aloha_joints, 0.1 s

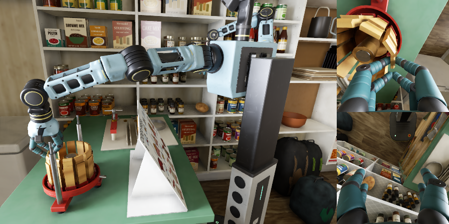R joints -20 146 35 122 -42 67 139, 376 -166 358, 0 0 -100, 0 100 0, 112, tips 19 -66 131, 19 66 131, -19 66 131, -19 -66 131. L joints 72 94 -112 32 -39 69 1, 215 783 153, 24 -5 -97, 27 96 2, 3, tips 19 10 130, 19 -10 130, -19 -6 129, -19 4 129. Torso joints 875. Base. Camera -520 825 507, 76 -57 -31, -59 -81 3
[1.263, 1.637, -1.961, 0.557, -0.686, 1.207, 0.012, 0.03, 0.019, 0.010, 0.130, 0.019, -0.010, 0.130, -0.019, -0.006, 0.129, -0.019, 0.004, 0.129, -0.346, 2.553, 0.614, 2.123, -0.741, 1.169, 2.432, 1.00, 0.019, -0.066, 0.131, 0.019, 0.066, 0.131, -0.019, 0.066, 0.131, -0.019, -0.066, 0.131, 0.875, 0.000, 0.000, 0.000]

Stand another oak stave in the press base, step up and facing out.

[1.262, 1.635, -1.961, 0.555, -0.688, 1.209, 0.013, 0.00, 0.019, 0.003, 0.127, 0.019, 0.003, 0.124, -0.019, 0.005, 0.124, -0.019, -0.006, 0.124, -0.346, 2.553, 0.614, 2.123, -0.740, 1.169, 2.432, 1.00, 0.019, -0.066, 0.131, 0.019, 0.066, 0.131, -0.019, 0.066, 0.131, -0.019, -0.066, 0.131, 0.875, 0.000, 0.000, 0.000]
